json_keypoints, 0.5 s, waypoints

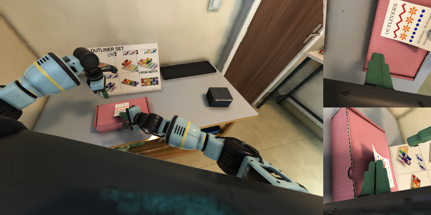R 419 288 96, 29 89 -35, 43 21 88, 0. L 486 395 142, 0 -1 -100, -89 -45 0, 0. Base. Head 12 51. Camera 120 16 590, 61 13 -78, 21 -98 0
{"right": {"points": [384.9, 181.2, 137.2, 414.9, 286.2, 86.6, 423.6, 290.4, 104.5]}, "left": {"points": [485.5, 395.8, 262.5, 477.1, 390.4, 142.5, 495.0, 399.4, 142.5]}, "base": [0.0, 0.0, 0.000], "head": [0.213, 0.896]}

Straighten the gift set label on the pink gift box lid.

{"right": {"points": [385.0, 179.3, 134.4, 415.1, 284.5, 84.1, 423.6, 288.5, 101.7]}, "left": {"points": [489.1, 379.9, 258.2, 480.7, 374.5, 138.1, 498.6, 383.5, 138.2]}, "base": [0.1, 0.0, 0.000], "head": [0.211, 0.895]}
